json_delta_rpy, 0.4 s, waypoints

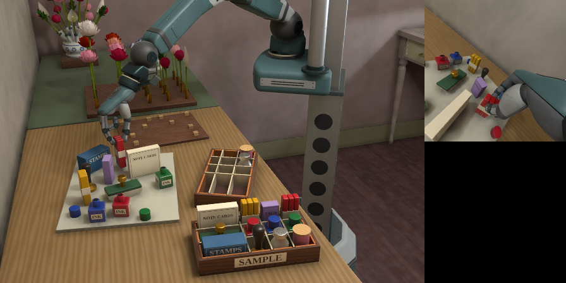R 420 652 103, -15 16 -98, 73 68 0, 6, tips 15 32 124, 16 63 125, 7 44 65. Base. Camera -133 1672 637, 25 -86 -44, -96 -26 -2

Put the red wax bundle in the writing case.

{"arm": {"position": {"x": -71.2, "y": -56.7, "z": 10.5}, "rotation": {"roll": 0.2, "pitch": -0.2, "yaw": 2.7}, "grip": 0.00, "thumb": {"thumb_x": 0.8, "thumb_y": 8.9, "thumb_z": -2.3}, "index": {"index_x": 1.1, "index_y": -9.0, "index_z": -2.7}, "middle": {"middle_x": 0.0, "middle_y": 1.0, "middle_z": -3.0}}}
